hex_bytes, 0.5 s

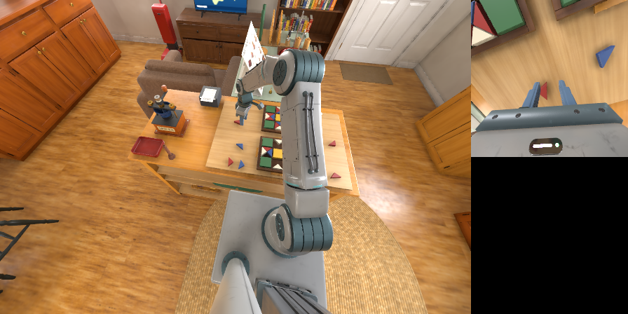R 46 682 615, 0 100 -1, -42 -1 -91, 38. Base. Camera 757, 0 88 48, 100 0 0

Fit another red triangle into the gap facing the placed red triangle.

66B7258A07F080B8D3A87800800800
